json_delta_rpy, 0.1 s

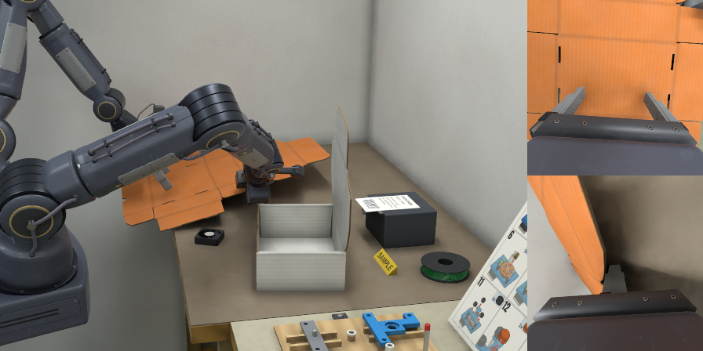R 606 24 870, 25 74 -63, -21 -59 -78, 0. L 462 199 881, 52 -18 -84, -33 -95 0, 110. Base. Camera -162 -1395 1459, 47 82 -32, 87 -49 0

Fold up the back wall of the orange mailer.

{"left": {"position": {"x": 6.3, "y": -2.5, "z": -4.1}, "rotation": {"roll": -0.2, "pitch": -1.4, "yaw": -0.1}}}
